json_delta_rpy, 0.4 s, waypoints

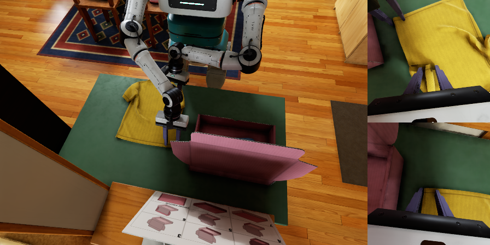R 631 0 19, 31 -3 -95, -1 -100 3, 41. L 405 -53 24, 36 -8 -93, -21 -98 0, 42. Base. Camera 986 180 903, -46 -15 -87, -22 97 -5

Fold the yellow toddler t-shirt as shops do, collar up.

{"right": {"position": {"x": 1.1, "y": -0.5, "z": -1.9}, "rotation": {"roll": 0.0, "pitch": -0.1, "yaw": 0.0}}, "left": {"position": {"x": 0.1, "y": -0.1, "z": -0.4}}}
